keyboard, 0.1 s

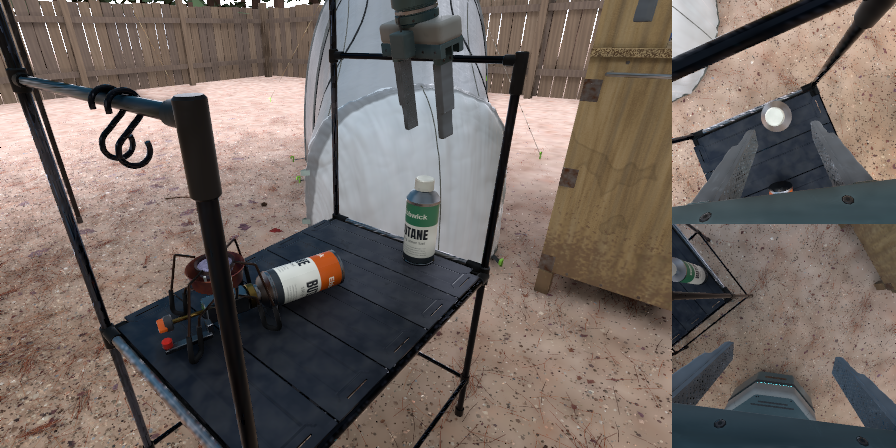R 502 -18 625, 0 100 0, 100 0 6, 128. L 155 145 677, 20 97 14, 55 1 -83, 70. Camera 429, -1 44 90, 100 2 0

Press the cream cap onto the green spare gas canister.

-
